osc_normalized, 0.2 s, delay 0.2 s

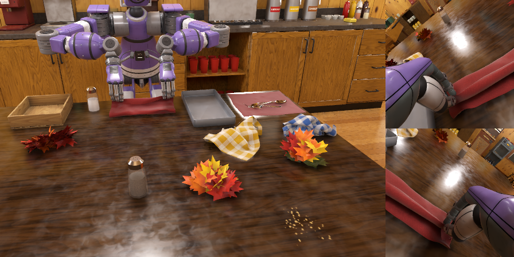R 532 -99 814, 1 0 -100, 100 1 1, 0, tips 16 44 122, 21 56 125, 5 53 123, -13 51 121. L 540 93 816, 1 0 -100, -100 0 -1, 0, tips 15 -43 122, 21 -56 125, 4 -54 124, -12 -51 122. Base. Camera 1770 -12 1258, -88 16 -44, 18 98 0

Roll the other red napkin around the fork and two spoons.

[-0.021, 0.006, -0.023, 0.000, 0.000, 0.000, 1.00, 0.000, 0.000, 0.000, 0.000, 0.000, 0.000, 0.000, 0.000, 0.000, 0.000, 0.000, 0.000, -0.024, 0.005, -0.024, 0.000, 0.000, 0.000, 1.00, 0.000, 0.000, 0.000, 0.000, 0.000, 0.000, 0.000, 0.000, 0.000, 0.000, 0.000, 0.000, 0.000, 0.000, 0.000]
